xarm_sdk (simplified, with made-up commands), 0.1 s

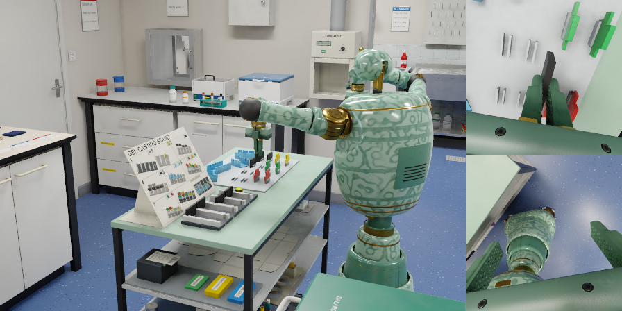R 409 -216 236, 0 0 -100, 0 -100 0, 110. L 438 330 114, 1 -1 -100, -80 -60 -1, 7. Base. Camera -1421 1541 741, 83 -48 -28, -50 -86 0
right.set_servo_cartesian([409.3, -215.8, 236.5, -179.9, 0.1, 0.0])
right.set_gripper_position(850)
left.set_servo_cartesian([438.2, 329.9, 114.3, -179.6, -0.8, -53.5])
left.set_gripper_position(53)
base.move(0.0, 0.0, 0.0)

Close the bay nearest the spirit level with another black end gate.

right.set_servo_cartesian([409.1, -215.7, 236.7, -180.0, 0.0, 0.0])
left.set_servo_cartesian([394.5, 367.3, 113.8, -179.8, -0.3, -54.0])
left.set_gripper_position(0)
base.move(0.0, 0.1, 0.0)
